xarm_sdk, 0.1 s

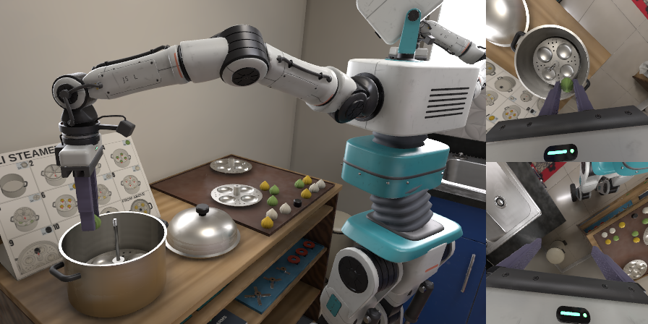R 300 -350 396, 0 0 -100, 34 94 0, 128. L 167 790 199, 0 0 -100, -94 35 0, 31. Base. Camera -519 868 558, 80 -51 -33, -52 -85 5
right.set_servo_cartesian([299.8, -350.4, 395.9, 180.0, -0.1, 160.2])
right.set_gripper_position(850)
left.set_servo_cartesian([167.1, 789.9, 198.5, -179.8, 0.0, -110.4])
left.set_gripper_position(206)
base.move(0.0, 0.0, 0.0)

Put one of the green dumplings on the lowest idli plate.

right.set_servo_cartesian([299.8, -350.3, 395.9, 180.0, -0.1, 160.2])
left.set_servo_cartesian([167.1, 790.0, 188.5, -179.8, 0.0, -110.4])
left.set_gripper_position(197)
base.move(0.0, 0.1, 0.0)
